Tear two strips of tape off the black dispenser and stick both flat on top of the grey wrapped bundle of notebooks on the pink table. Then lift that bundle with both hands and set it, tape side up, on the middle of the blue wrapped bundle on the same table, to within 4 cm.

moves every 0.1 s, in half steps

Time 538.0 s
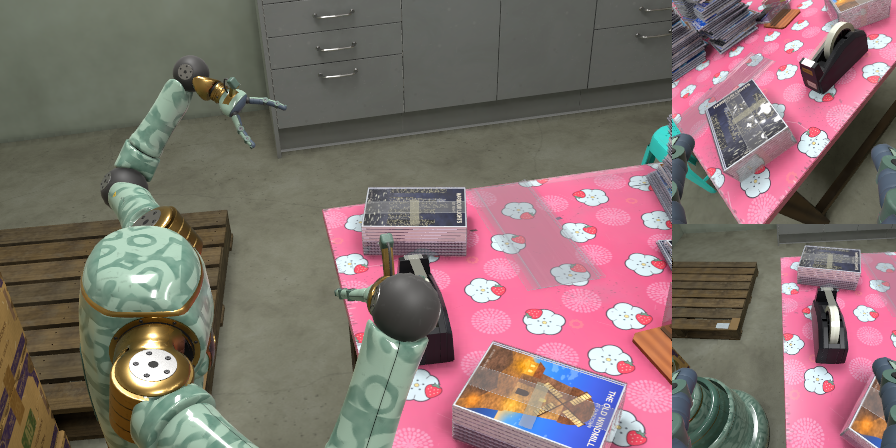C533 R504639431488550586599498515083t500451596i500549597e480669370 L458649569579549462442538428083t500550596i500451597e387673560

R498498500 L498498498
hold
L502498500502496500500
L507498504504492501500
L515496507506488499500
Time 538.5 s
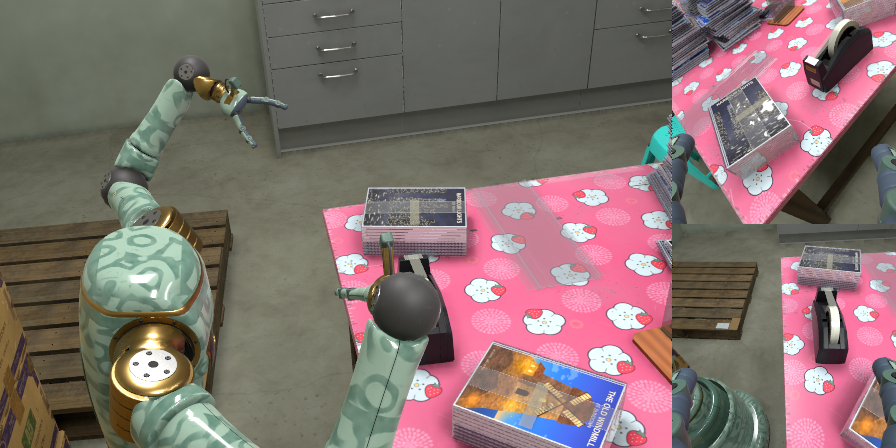C533 R504639431488550586599498515083t500451596i500549597e481668370 L459649569580550465444538427083t500550596i500451597e388672560

L520494511511482498500
L526490514515476499500
L529486517517474498500
L533484517522472492500
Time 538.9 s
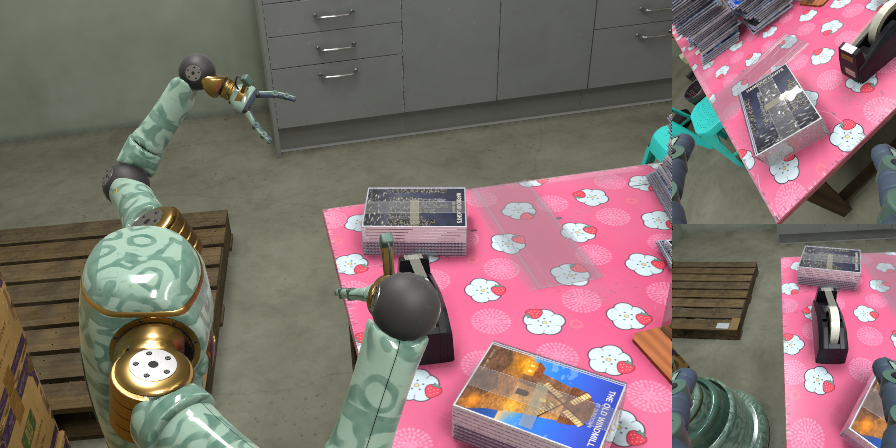C533 R504639431488550586599498515083t500451596i500549597e481668370 L464647572584551481455545423083t500550596i500451597e389670561

L537478518527470487500
L539470519532470484500e509482504
L537462516537472481500e505478503
L536456512544474477500e507478504
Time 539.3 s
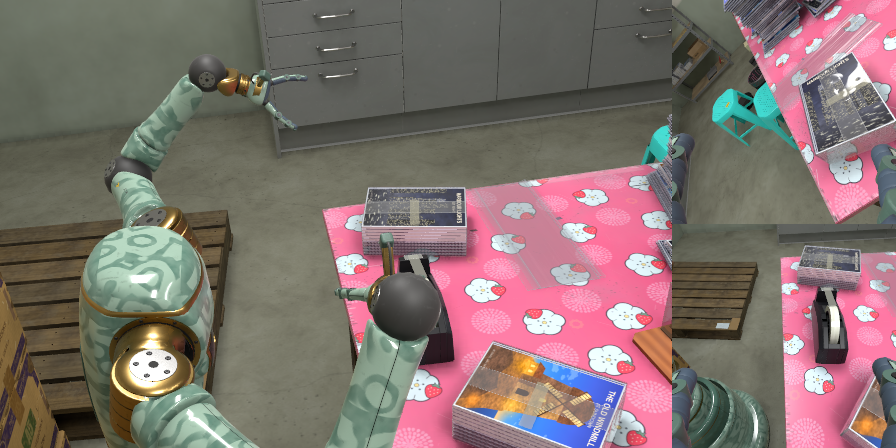C533 R504639431488550586599498515083t500451596i500549597e481669370 L473641578590542515480568429083t500550596i500451597e390667561

L536450506551478474500e509480504
L533446499558484476500e507480504
L528446492566488477500e507484504
L524446483574494479500e510482502
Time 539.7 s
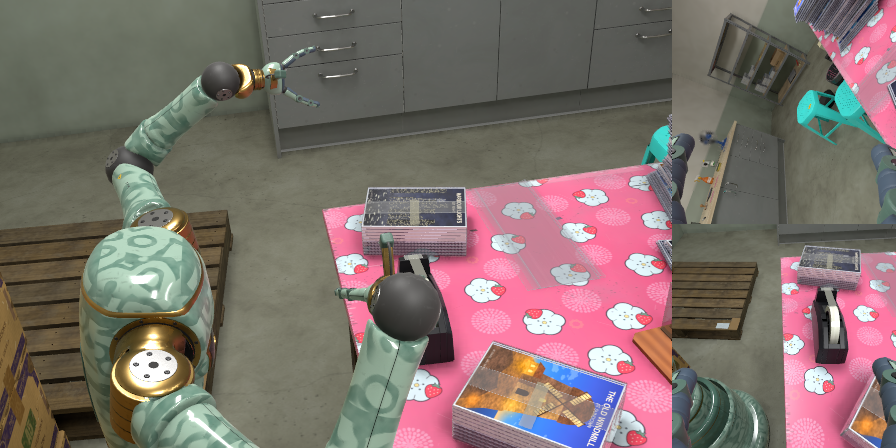C533 R504639431488550586599498515083t500451596i500549597e481669370 L480631578592517536500591458083t500550596i500451597e392663562

L525448471583498483500e506480501
L524452456588500488500e508480502
L526458438592504489500e509484504
L527466420596512490500e513486505
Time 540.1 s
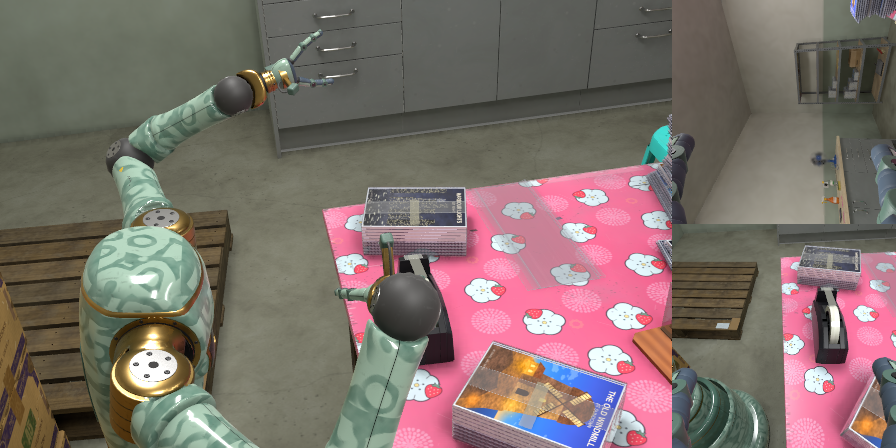C533 R504639431488550586599498515083t500451596i500549597e481668370 L487619569591478534513595528083t500550596i500451597e393659562

L529478402596520490500e517486506
L529492384594528490500e523490509
L524510370590536491500e532496511
L517528365588544492500e534502513
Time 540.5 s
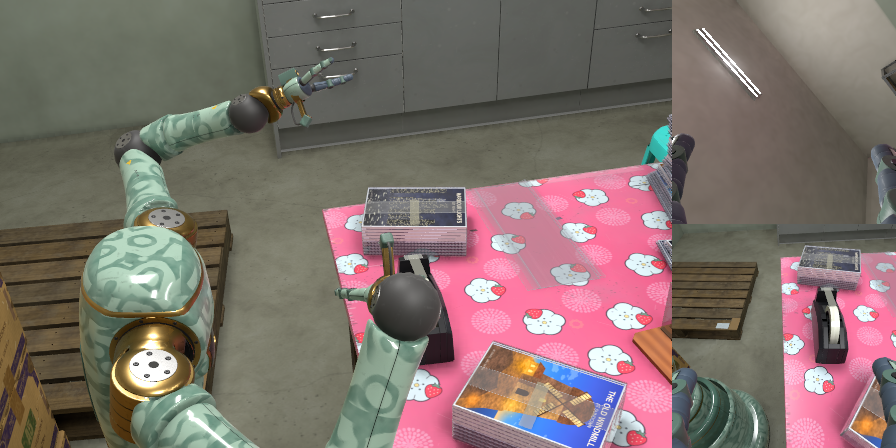C533 R504639431488550586599498515083t500451596i500549597e480668370 L494617543591461491531554578083t500550596i500451597e397656564

L508548367585546496500
L502568376584544500500
L497582389584542502500e547510512
L493594408581536505500e547516510
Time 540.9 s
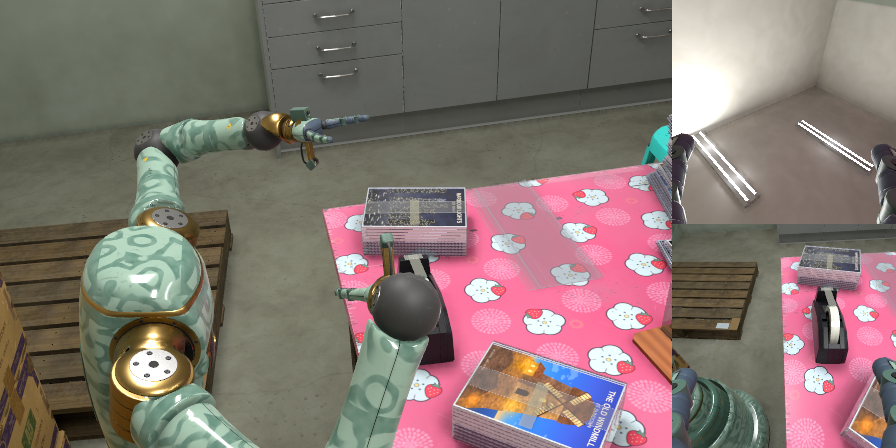C533 R504639431488550586599498515083t500451596i500549597e480668370 L495631515579482441560501580083t500550596i500451597e406658566

L494600433578528507500e545520510
L498602454576520506500
L502596474575512504500
L506588491571506503500
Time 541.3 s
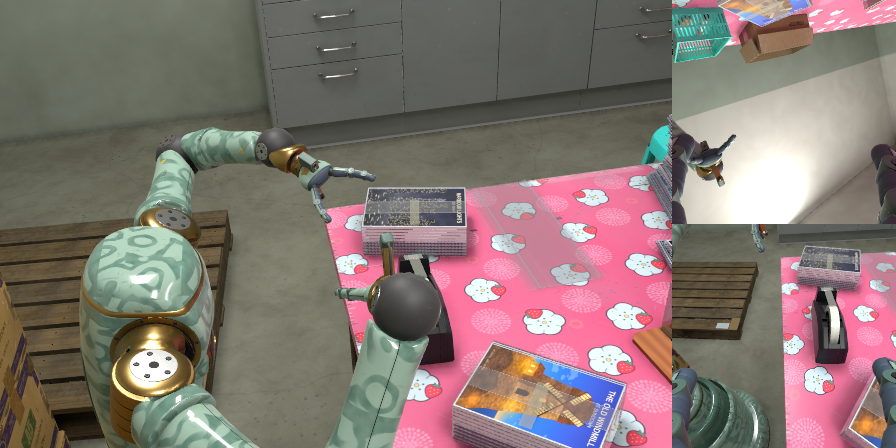C533 R504639431488550586599498515083t500451596i500549597e481668370 L494654504568524431572463558083t500550596i500451597e415662568

L511578506566498500500
L515566516560492497500
L516552522556490496500
L519538527550486494500
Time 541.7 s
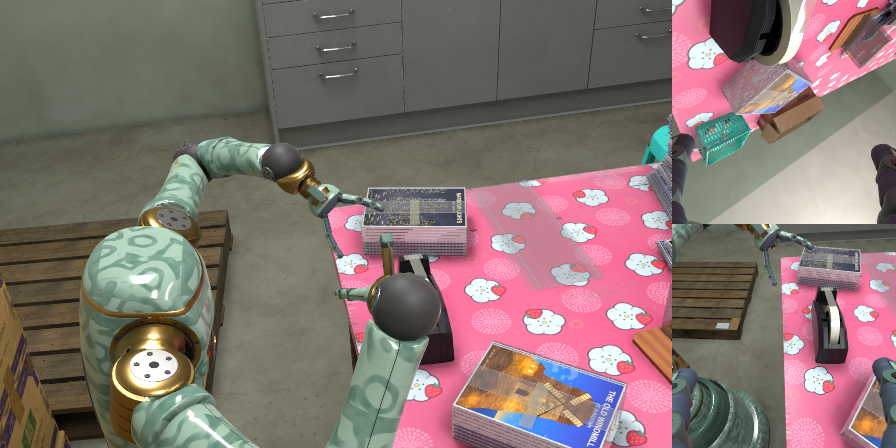C533 R504639431488550586599498515083t500451596i500549597e481668370 L498670507571551451570439538083t500550596i500451597e422666568

L518528530542484493500
L518518530537482492500
L516512528531482490500e526518495
L513506523526484491500e523518497
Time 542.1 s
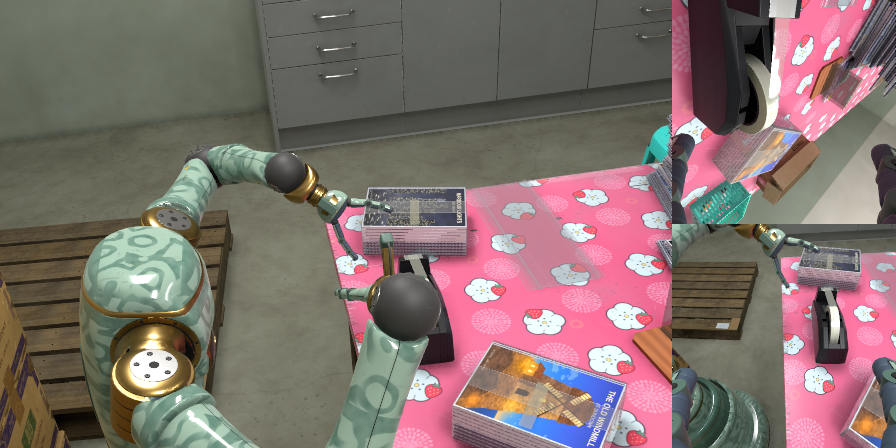C533 R504639431488550586599498515083t500451596i500549597e481668370 L502674513578557474563427528083t500550596i500451597e427669567

L509502523523486491500e520516494
L508498518516486491500
L505498515511488494500
L502496511509492496500
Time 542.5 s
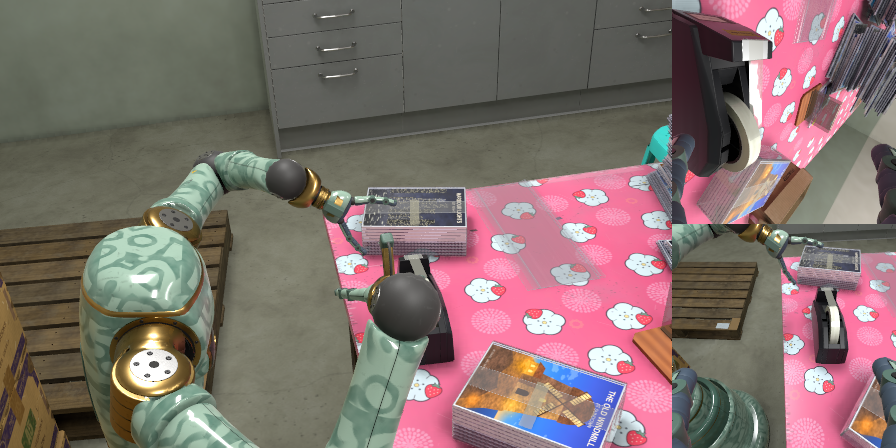C533 R504639431488550586599498515083t500451596i500549597e480668370 L505675518583555493555419523083t500550596i500451597e429671567

L501496506505496497500
hold
L498500500500500498500
hold
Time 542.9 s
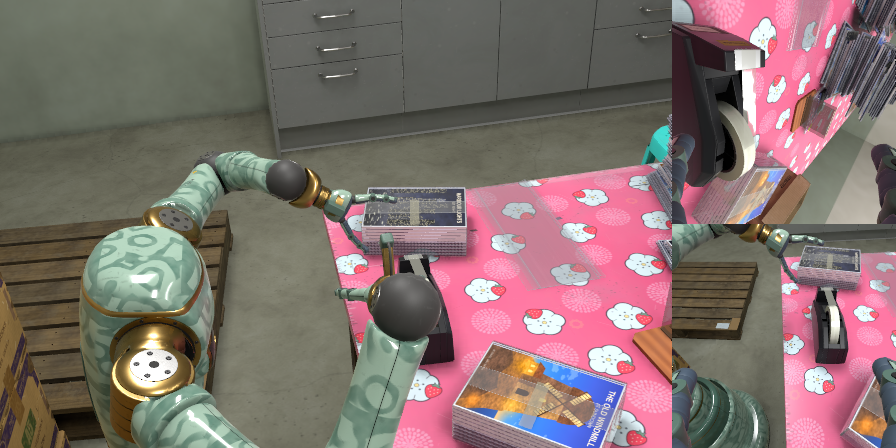C533 R504639431488550586599498515083t500451596i500549597e480668370 L505675519585553496553418522083t500550596i500451597e430671567

hold
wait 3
L496496499
hold
hold
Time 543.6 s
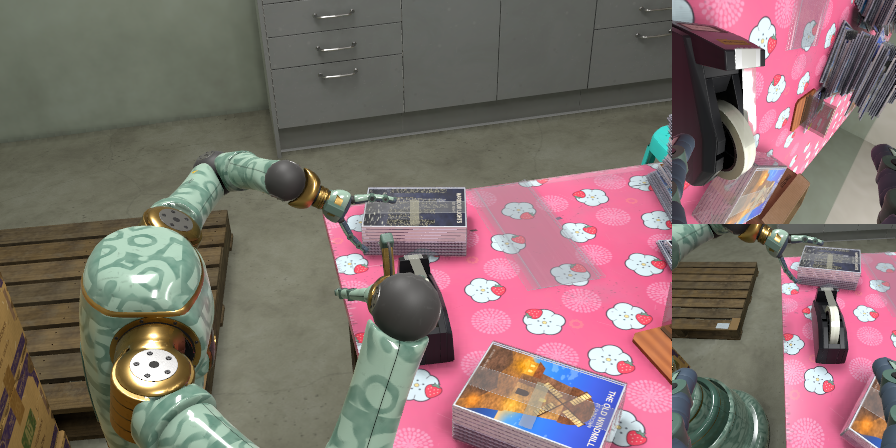C533 R504639431488550586599498515083t500451596i500549597e480668370 L505675519585553495553418522083t500550596i500451597e430671567

L500504500t500499500i500502500
L502512500t500489500i500512500
L504516499t500488500i500512500
L504518499t500489500i500511500
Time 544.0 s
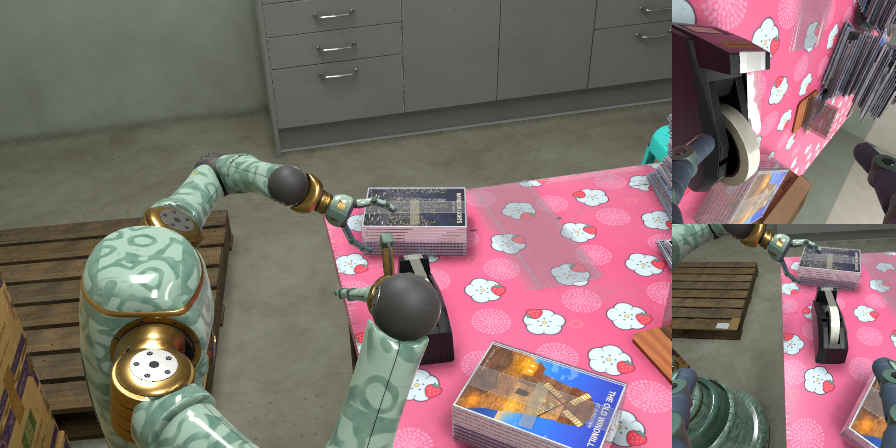C533 R504639431488550586599498515083t500451596i500549597e480668370 L506677519585553495553418522070t500541597i500460597e430672567

L504522499t500492500i500511500
L506522499t500494500i500511500
L506520499t500495500i500511500
L504520499t500495500i500510500
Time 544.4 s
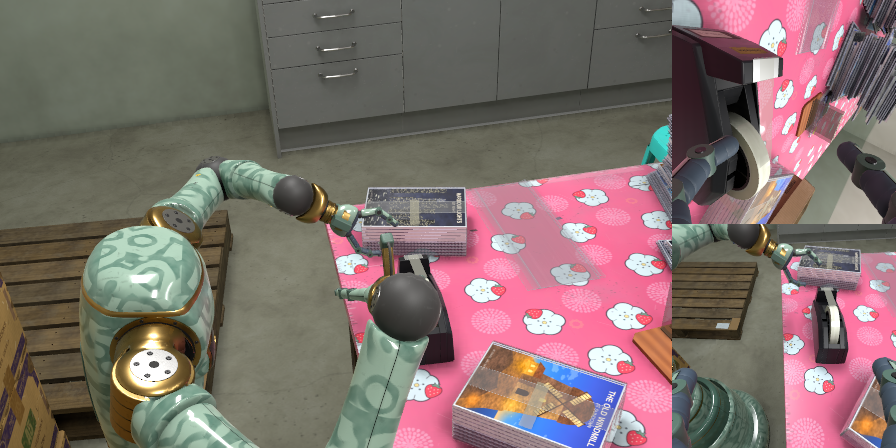C533 R504639431488550586599498515083t500451596i500549597e480668370 L507682519585553496553418522049t500532597i500472597e430674567

L504522499t500494500i500505500
L504522499t500493500i500504500
L502520500t500492500
L500520500t500497499i500510498
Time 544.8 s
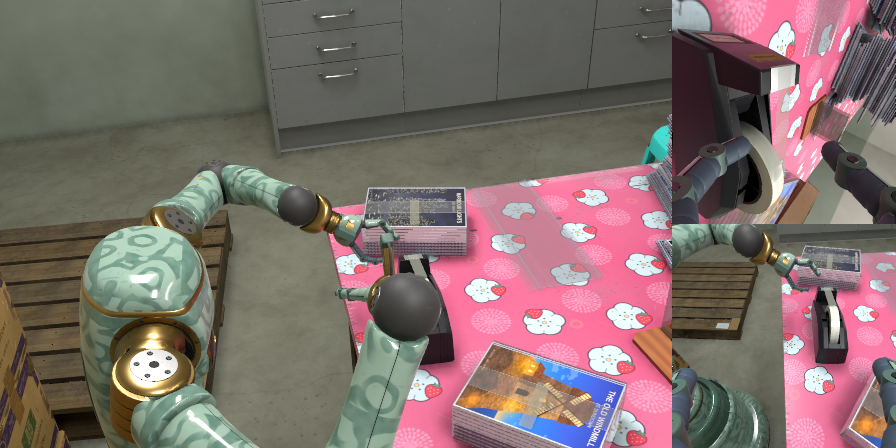C533 R504639431488550586599498515083t500451596i500549597e480668370 L509687519585553495553418522034t500523597i500479597e430676566

L500520500t500497500i500501500
L500520500i500499500
L500516500
L500512500t500499500
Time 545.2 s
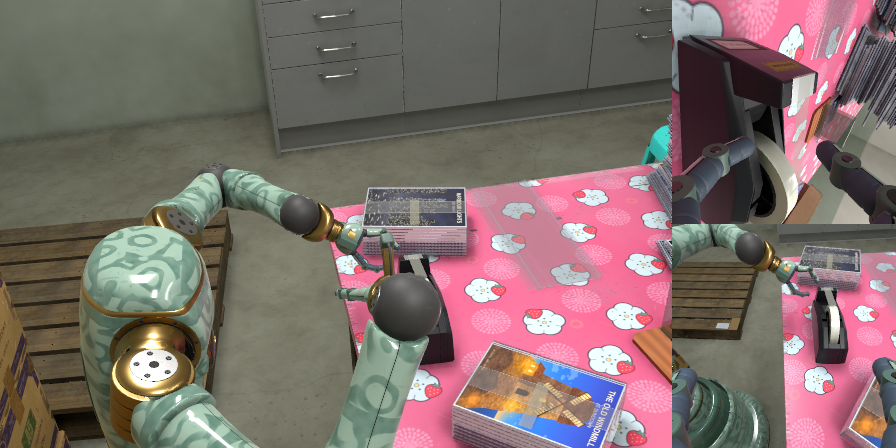C533 R504639431488550586599498515083t500451596i500549597e480668370 L509692519585553495553418522031t500521597i500480597e429677566

hold
hold
hold
L510502500
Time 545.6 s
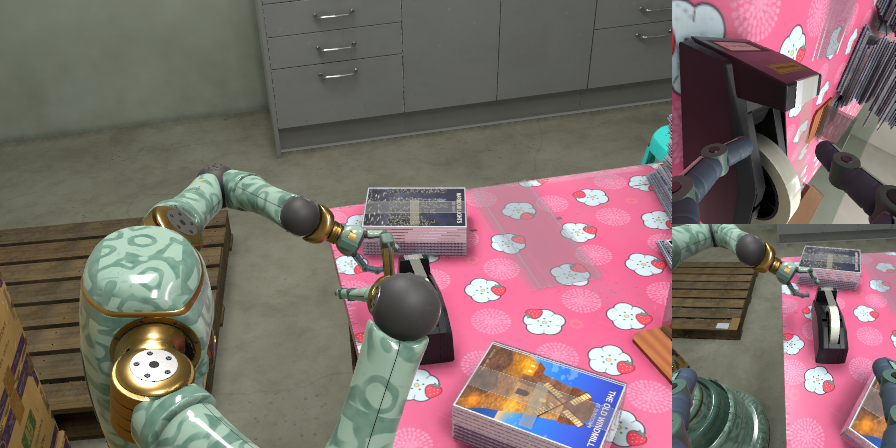C533 R504639431488550586599498515083t500451596i500549597e480668370 L509692519585553495553418522031t500521597i500479597e429677566

L526504502
R498500500 L535506501
L537506500
L531504499
